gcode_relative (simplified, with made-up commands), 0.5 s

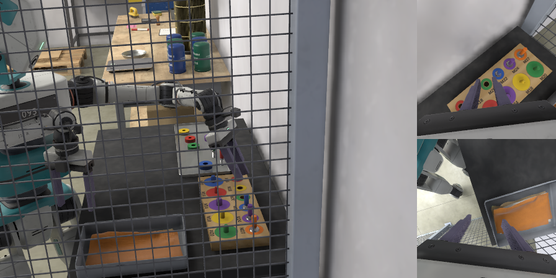R 419 -25 989, 0 0 -100, 88 47 0, 90. L 614 451 970, 40 15 -90, 36 -93 0, 34. Base. Camera 1691 -635 1756, -69 61 -40, 68 73 -5

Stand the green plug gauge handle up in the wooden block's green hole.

T2 G91 G1 X-85.7 Y50.5 Z0.4 A-0.2 B-0.2 C10.6 S34.0
